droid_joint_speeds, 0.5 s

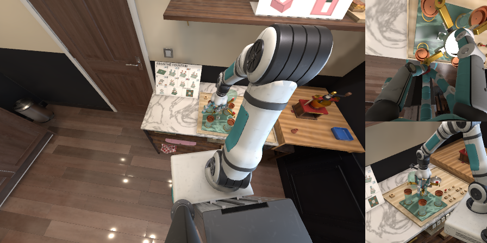R joints 14 18 123 -2 38 137, 480 -112 1110, 1 -2 -100, -87 -49 0, 4, tips 0 -9 146, 90 -29 145, 6 9 146, -6 8 146, -89 -29 146. Torso joints 862. Base. Camera 8 178 1792, 50 -6 -86, -13 -99 0

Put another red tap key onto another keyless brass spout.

[0.00, 0.05, 0.00, -0.03, -0.04, 0.03, 1.00, 0.000, 0.000, 0.000, -0.002, 0.000, 0.000, 0.002, 0.004, 0.000, 0.001, -0.002, -0.003, 0.000, 0.000, 0.000, 0.000, 0.000, 0.000, 0.000]
